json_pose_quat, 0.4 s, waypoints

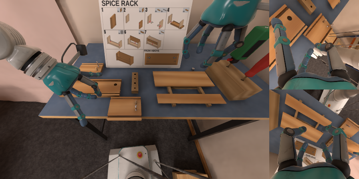R 359 -212 193, -2 -3 -100, 36 93 -4, 58, tips 0 -36 123, 35 0 123, 0 36 123, -36 0 123. L 328 105 88, -4 -57 -82, -7 -82 57, 10, tips 0 12 123, 92 0 112, 0 -11 123, -92 0 112. Base. Head -5 52. Camera 151 -7 331, 61 -5 -79, -9 -100 0
{"right": {"position": [0.359, -0.212, 0.193], "rotation": [0.009, -0.183, -0.983, 0.019], "gripper": 0.058, "thumb": [0.000, -0.036, 0.123], "index": [0.035, 0.000, 0.123], "middle": [0.000, 0.036, 0.123], "ring": [-0.036, 0.000, 0.123]}, "left": {"position": [0.328, 0.105, 0.088], "rotation": [0.299, 0.953, -0.042, -0.009], "gripper": 0.010, "thumb": [0.000, 0.012, 0.123], "index": [0.092, 0.000, 0.112], "middle": [0.000, -0.011, 0.123], "ring": [-0.092, 0.000, 0.112]}, "base": [0.000, 0.000, 0.000], "head": [-0.089, 0.907]}

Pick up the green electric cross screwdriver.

{"right": {"position": [0.406, -0.305, 0.242], "rotation": [0.009, -0.427, -0.904, 0.016], "gripper": 0.057, "index": [0.036, 0.000, 0.123]}, "left": {"rotation": [0.303, 0.952, -0.039, -0.010], "gripper": 0.009, "index": [0.095, 0.000, 0.109], "middle": [0.000, -0.012, 0.123], "ring": [-0.095, 0.000, 0.109]}, "base": [0.000, 0.000, -0.001], "head": [-0.091, 0.908]}
